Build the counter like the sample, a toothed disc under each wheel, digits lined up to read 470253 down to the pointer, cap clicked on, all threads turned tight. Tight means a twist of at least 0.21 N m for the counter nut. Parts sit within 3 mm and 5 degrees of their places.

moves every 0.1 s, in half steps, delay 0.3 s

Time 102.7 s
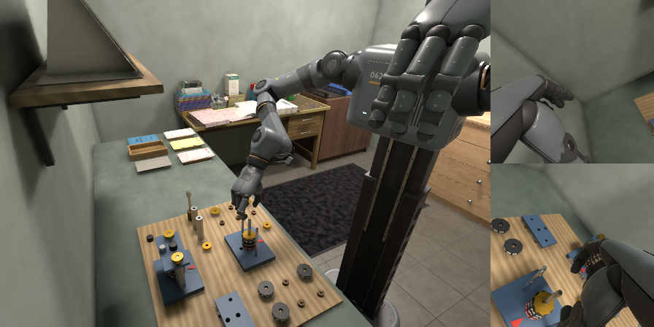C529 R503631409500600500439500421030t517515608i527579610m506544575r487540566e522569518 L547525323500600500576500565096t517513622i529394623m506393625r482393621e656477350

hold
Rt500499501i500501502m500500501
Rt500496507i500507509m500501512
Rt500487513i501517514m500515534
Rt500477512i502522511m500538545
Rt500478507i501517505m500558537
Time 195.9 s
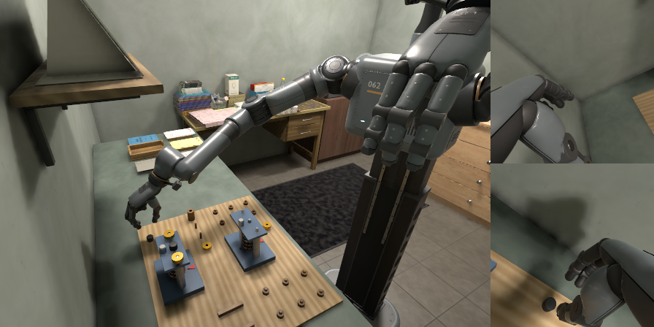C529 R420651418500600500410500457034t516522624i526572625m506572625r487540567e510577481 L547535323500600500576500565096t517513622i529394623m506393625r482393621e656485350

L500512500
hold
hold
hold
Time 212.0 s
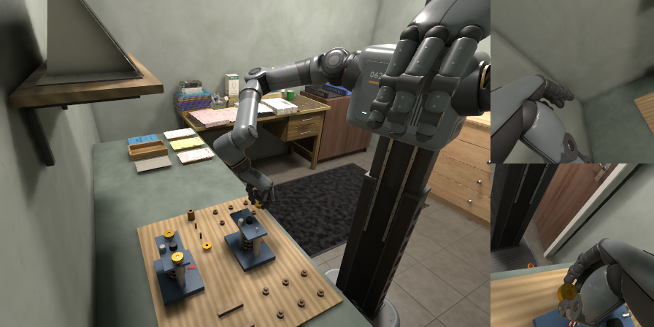C529 R511637428500600499597500474020t517526623i525564624m506562624r487541557e512558509 L546525323500600500576500565096t517513622i529394623m506393625r482393621e656477350

R468470473500410502500e484482419
R468474473500410502500e482454420
R470480476502414502500e484438425
R479500484502444502500e494466451
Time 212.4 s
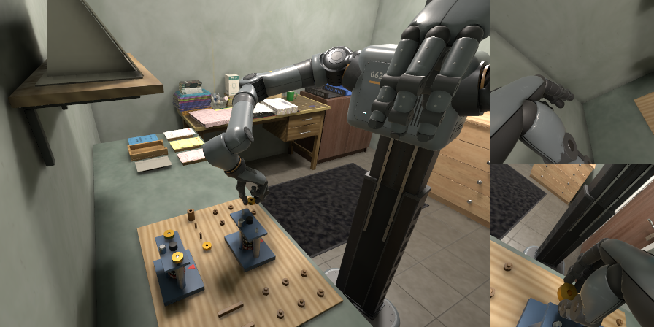C529 R505629422500600500592500540020t517526623i525564624m506562624r487542557e507559490 L547525323500600500576500565096t517513622i529394623m506393625r482393621e656477350

R492520493500476500500e502500480
R498520500e502510494
Re500502498
R500502502500500502500
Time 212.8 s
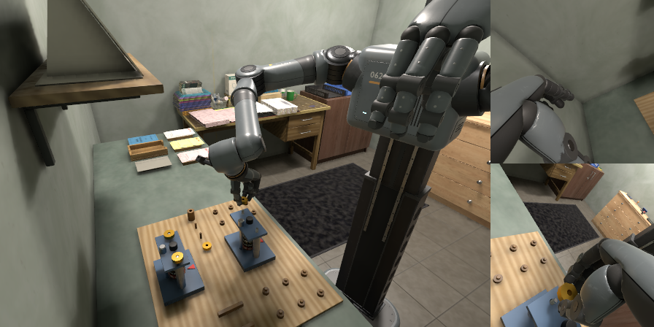C529 R498626418500600500555500583020t517526623i525564624m506562624r487542557e504550476 L547525323500600500576500565096t517513622i529394623m506393625r482393621e656477350

hold
hold
hold
hold
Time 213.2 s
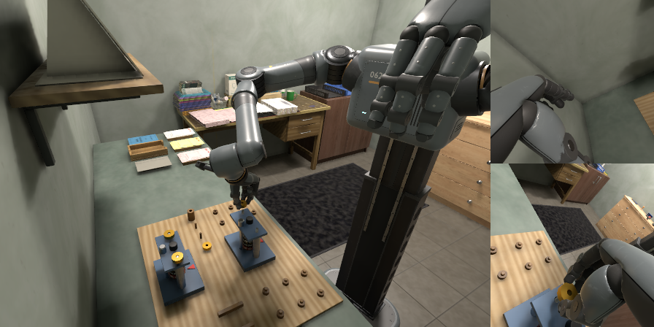C529 R498629418500600500552500585020t517526623i525564624m506562624r487542557e504551475 L546525323500600500576500565096t517513622i529394623m506393625r482393621e656477350

R500504500
R500510500
R502512500
R502512498
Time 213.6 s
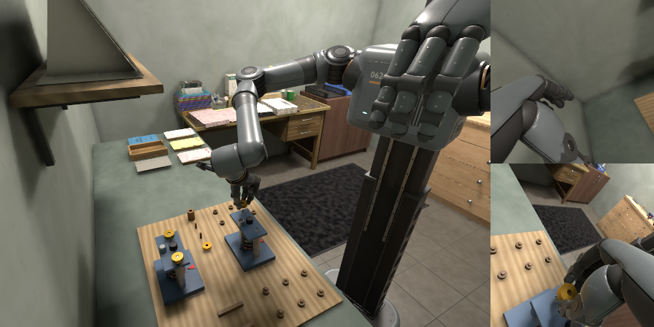C529 R498629418500600500553500585020t517526623i525564624m506562624r487542557e504551475 L547525323500600500576500565096t517513622i529394623m506393625r482393621e656477350

R502512498
R502512500
R500512502
R500512502500502500500
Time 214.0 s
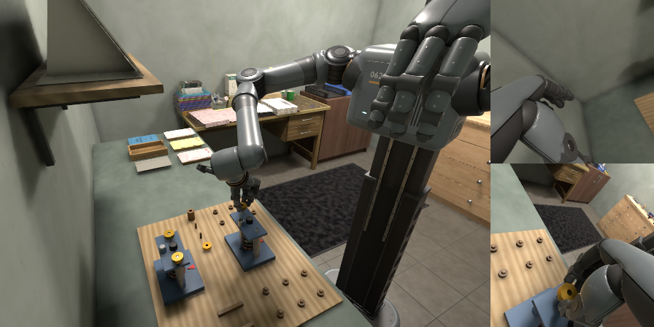C529 R498631417500600500553501585020t517526623i525564624m506562624r487542557e505552474 L547525323500600500576500565096t517513622i529394623m506393625r482393621e656477350

R500512502500516500500
R498510500500536498500
R498510500500568498500t503518495i499493498r500501500
R498510502500596498500e499504538
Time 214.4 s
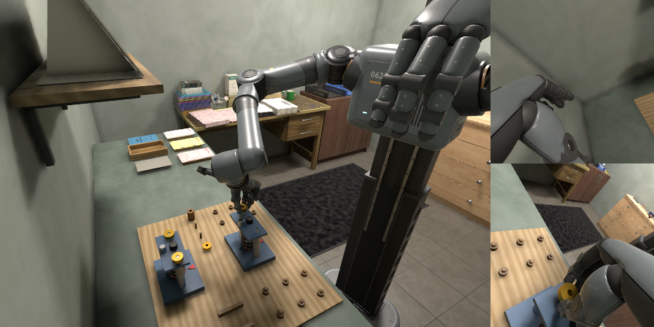C529 R499633417500600500553501585020t517526623i525564624m506562623r487542557e505553474 L547525323500600500576500565096t517513622i529394623m506393625r482393621e656477350

R498510502500610498500e500498554
R498508502500614498500e503496570
R498508504498614500500e506492585
R498508504498614500500e509482591
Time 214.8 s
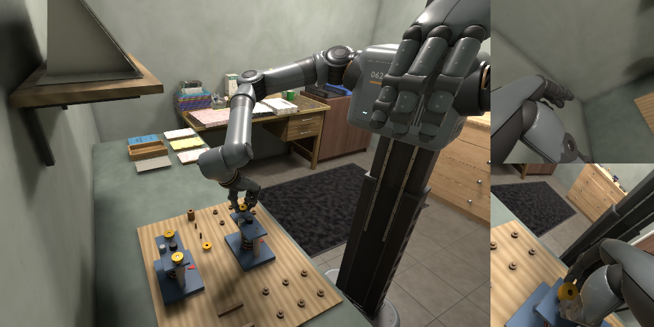C529 R498633417500600500585500552020t516526623i525564624m506561623r486543557e505554478 L547525323500600500576500565096t517513622i529394623m506393625r482393621e656477350

R496502502498614498500
R498498502498612498500
R498498502498606500500
R498498504498596500500e520458560
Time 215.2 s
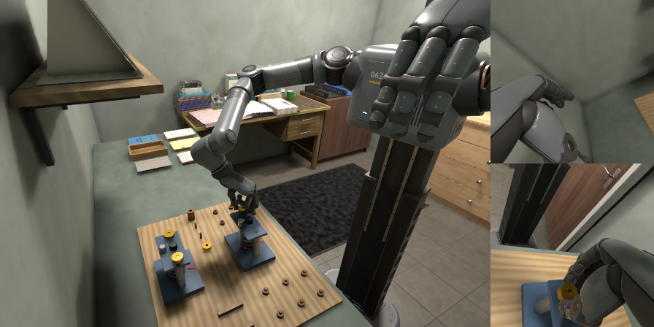C529 R498634417499600500596501471020t517527623i525565624m506562624r486543557e506552495 L547526323500600500576500565096t517513622i529394623m506393625r482393621e656477350

R500498504498586500500
R500498502498572500500
R500498502498562498500t501515496i499489497m500492496e518498533
R502498500498558498500e525530540
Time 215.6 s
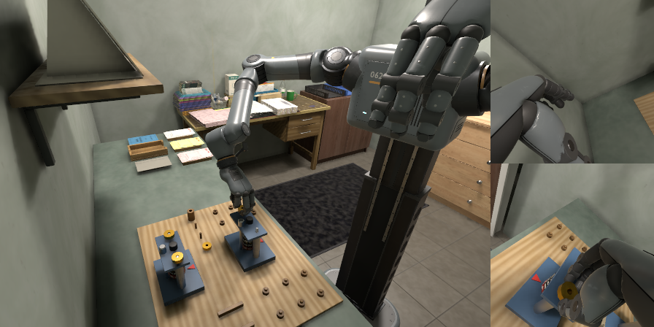C529 R498634418500600501547501412020t517527623i525565624m506562624r486543557e510544511 L547525323500600500576500565096t517513622i529394623m506393625r482393621e656477350

R504498500498562500500e535560545
R504498500498570502500
R502498502498576502500
R500498500500588500500
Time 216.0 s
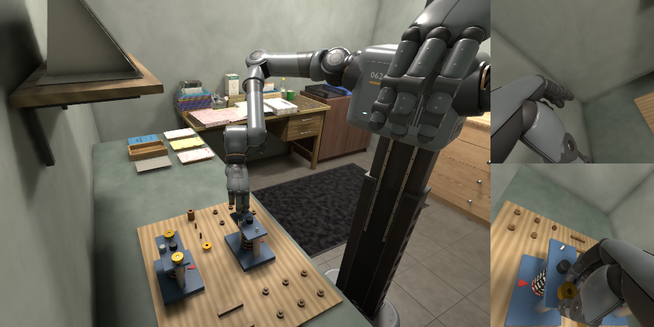C529 R497634418501600501499501400020t517527623i525565624m506562624r486543557e514544518 L547526323500600500576500565096t517513622i529394623m506393625r482393621e656477350

R500500500500602500500
R500500502500610500500
R498498502500614500500
R500498500500614500500
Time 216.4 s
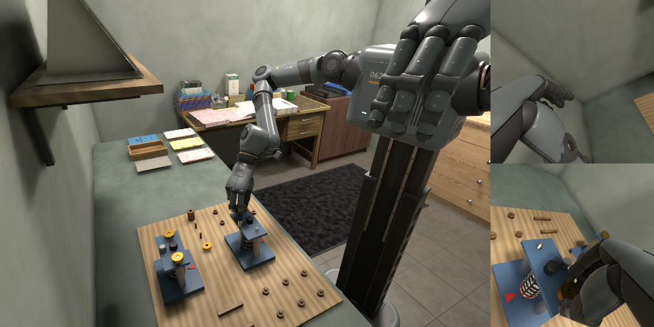C529 R498634418501600501445501416020t517527623i525565624m506562623r486543557e522560524 L547525323500600500576500565096t517513622i529394623m506393625r482393621e656477350

R500500500502612500500e517584405
R502500498502580500500
R500498498502534502500
hold
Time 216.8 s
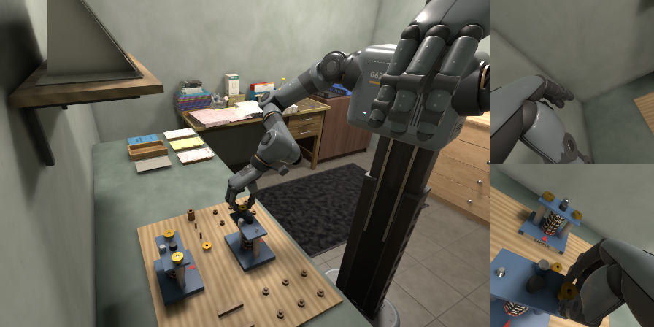C529 R498634418501600499401501485020t517526623i525565624m506562623r486543557e528583514 L547525323500600500576500565096t517513622i529394623m506393625r482393621e656477350

hold
Rt501515496i499492498m500494498
R498496500502492500500t500507498i500496499m500497499
R498494498502456500500t500499500i500501500m500501500e483464541
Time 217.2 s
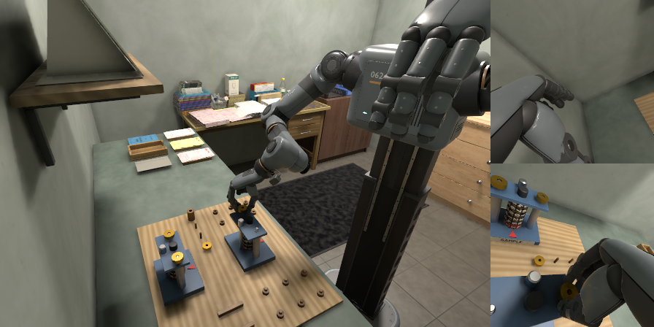C529 R498634418500600499402500520020t517526623i525564624m506561623r486543557e530589504 L547526323500600500576500565096t517513622i529394623m506393625r482393621e656477350

R498494498500416500500t500499500
R500494502500396500500t500499500i500502500m500502500
R502496502500390500500t500499500i500502500m500502500e480400579
R502498500498390500500t500498500i500503500m500503500
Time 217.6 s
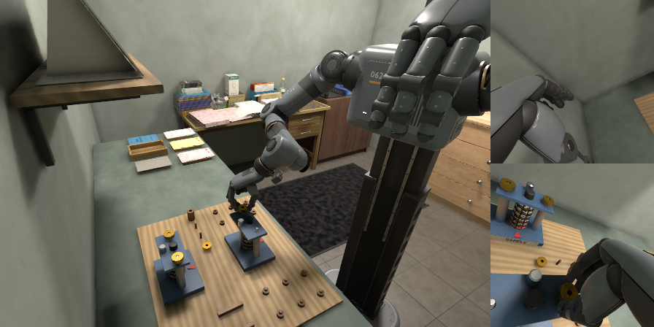C529 R498634418500600500400500507022t517525623i525565624m506562623r486543557e528586507 L547526323500600500576500565096t517513622i529394623m506393625r482393621e656477350

R502500498498392500500t500499500i500503500m500505500r500498504
R502500498500402500500m500505501r500497506
R500498500500412500500i500502500m500504501r500498507
R498500500498420498500r500499506
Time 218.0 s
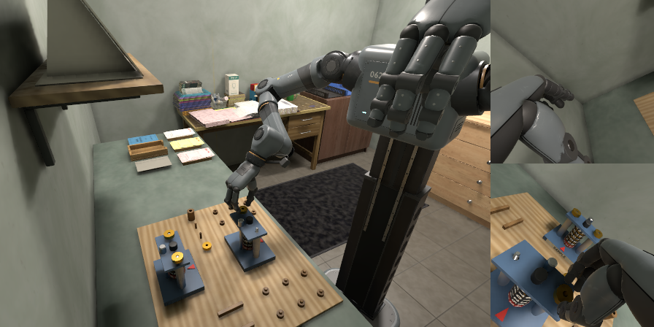C529 R498633418500600501425500434026t517523623i525567624m506564623r486543557e524567523 L547525324500600500576500565096t517513622i529394623m506393625r482393621e656477350

R498500502498430498500r500500504
R498498502498436500500m500501500
R498498502500436500500r500500501
R500500500502430500500r500500501
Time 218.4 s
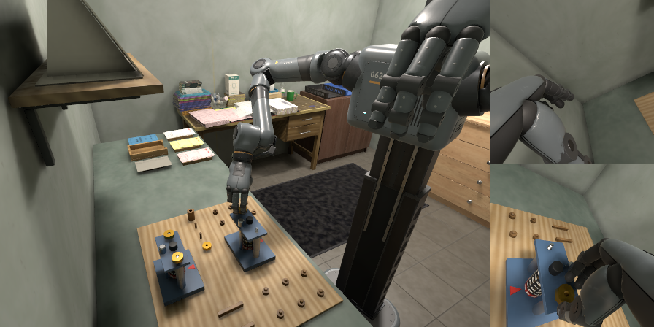C529 R498633418500600501484501401030t517523623i526570624m506569624r487540564e517549522 L547525323500600500576500565096t517513622i529394623m506393625r482393621e656477350

R502500498500424500500
R502498496500418500500
R500498498502406500500
R500500500502394500500e476538416
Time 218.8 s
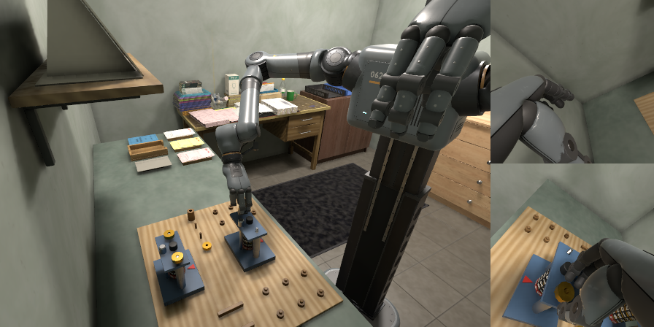C529 R497633418499600501533501405031t517523623i526570624m506570624r487540566e512544515 L547525323500600500576500565096t517513622i529394623m506393625r482393621e656477350

R502500498502392498500
R502500498502392500500
R502502500502392500500e489514411
R502502502502390502500
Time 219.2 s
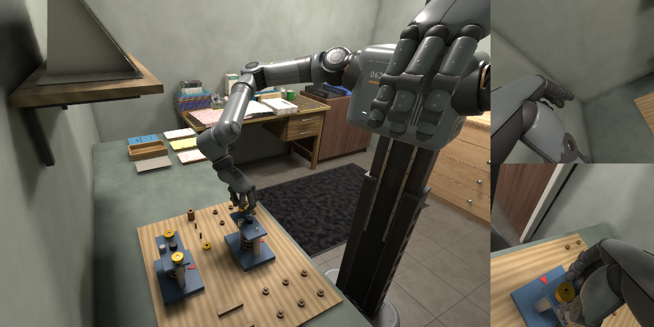C529 R497633418499600499586500448031t517523623i526570624m506570624r487540567e508552502 L547525323500600500576500565096t517513622i529394623m506393625r482393621e656477350

R502500502502390502500
R502504502504392502500
R500506502504392504500e500494452
R500506500502404504500e495472460
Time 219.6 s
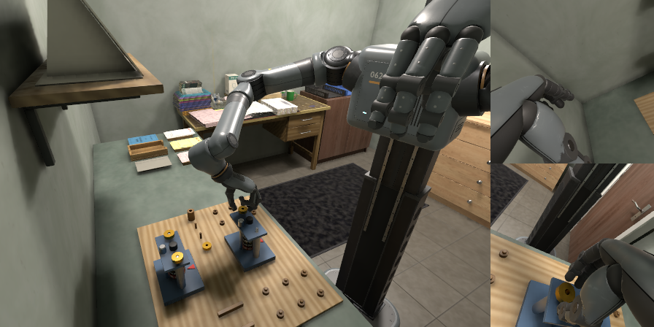C529 R498633417500600498596500527031t517523623i526570624m506570624r487540567e505556484 L547526323500600500576500565096t517513622i529394623m506393625r482393621e656477350

R500502500502446502500
hold
R502502502500498500500
hold
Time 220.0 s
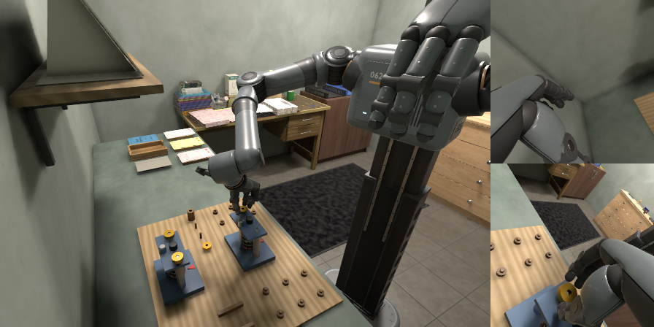C529 R498634417500600499550500587031t517523623i526570624m506570624r487540567e505554474 L547525323500600500576500565096t517513622i529394623m506393625r482393621e656477350

hold
Rt500504500i500497500m500496500
R500502500t500505500i500496500m500495500
Ri500496500
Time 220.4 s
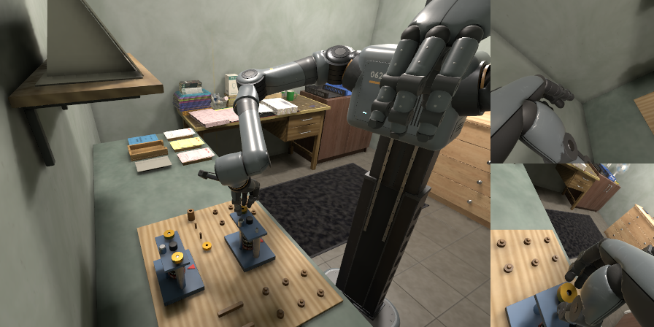C529 R498634418500600500544500590031t517523623i526570624m506570624r487540567e505553473 L547525323500600500576500565096t517513622i529394623m506393625r482393621e656477350

R500500502500502500500t500499500i500496500m500495500
R500500502500514500500i500501500m500495500
R500500500500534500500t500501500i500499500m500500499
R498500500500568500500t501508499i500498499m500499499r500500499
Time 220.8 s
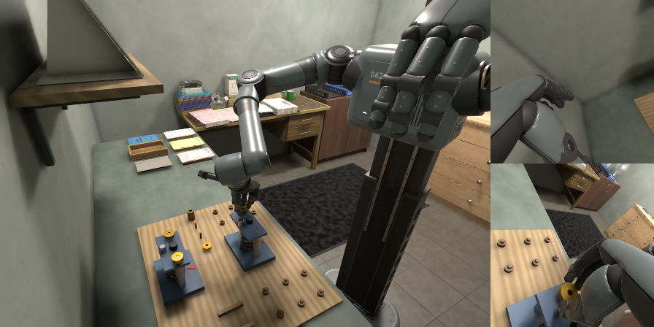C529 R498634417500600500544500590024t517526623i525567625m506566624r487540567e505553473 L547525323500600500576500565096t517513622i529394623m506393625r482393621e656477350

R498500500500596500500t502514497i500494499m500497498r500500497e498502530
R498500500500610498500t502514497m500494498
R498500500500612498500t501513497i500494499m500492498r500500497
R498500500498612500500t501510497m500493497r500500497e502490574
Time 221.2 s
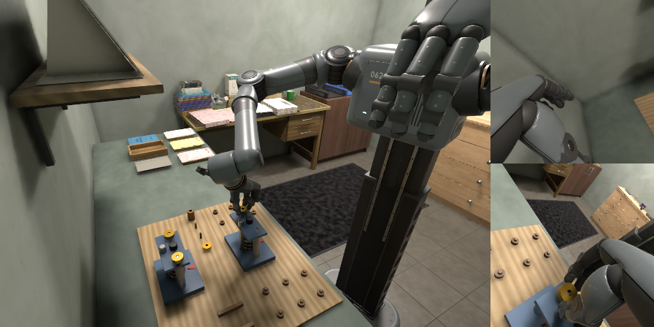C529 R498634418500600500567500575024t516525624i525566625m506566624r487540567e505554475 L547525323500600500576500565096t517513622i529394623m506393625r482393621e656477350

R500498500498610500500t501511497m500492497r500500497
R498498500498610500500r500500497
R498500500498612500500r500500497e515468587
R496498500498612500500
